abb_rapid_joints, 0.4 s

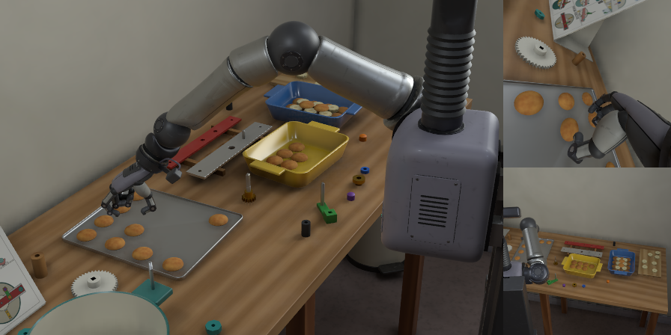R joints 126 -13 -2 79 61 -19 -66, 625 -38 44, 0 0 -100, 91 41 0, 26, tips 14 13 91, 13 66 91, 6 37 62, -8 34 55. Torso joints 746. Base. Camera 17 1021 822, 27 -83 -49, -95 -30 -3
MoveAbsJ [126.4,-13.3,-2.3,79.1,61.0,-18.8,-65.6], vmax, fine, tool0;
g_MoveTo 25.9;
Set_thumb [13.5,12.8,90.9];
Set_index [13.1,65.9,91.5];
Set_middle [5.6,36.6,62.2];
Set_ring [-8.4,34.0,55.0];
Set_torso [746.2];
Set_base [0.0,0.0,0.0];

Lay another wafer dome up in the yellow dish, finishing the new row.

MoveAbsJ [122.5,-10.0,1.2,78.8,61.5,-14.0,-70.3], vmax, fine, tool0;
g_MoveTo 33.0;
Set_thumb [12.7,7.9,91.6];
Set_index [12.3,70.6,92.2];
Set_middle [5.6,36.7,61.6];
Set_ring [-8.4,34.1,54.9];
